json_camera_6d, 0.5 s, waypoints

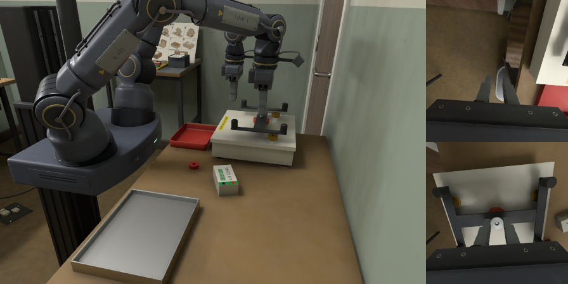R 144 -97 873, -1 91 42, -23 41 -88, 25. L 76 -168 1096, -1 90 43, -23 41 -88, 22. Base. Camera 1254, 1 -90 -43
{"right": {"position": [0.144, -0.097, 0.873], "rotation": [0.973, 0.106, -0.203, -0.229, 0.411, -0.882], "gripper": 0.025}, "left": {"position": [0.076, -0.168, 1.096], "rotation": [0.974, 0.106, -0.202, -0.227, 0.414, -0.881], "gripper": 0.022}, "base": [0.000, 0.000, 0.000]}

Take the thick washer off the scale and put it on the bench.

{"right": {"position": [0.095, -0.121, 0.828], "rotation": [0.925, 0.170, -0.339, -0.379, 0.387, -0.840], "gripper": 0.000}, "left": {"position": [0.075, -0.168, 1.096], "rotation": [0.975, 0.105, -0.198, -0.224, 0.413, -0.883], "gripper": 0.022}, "base": [0.001, 0.000, -0.001]}
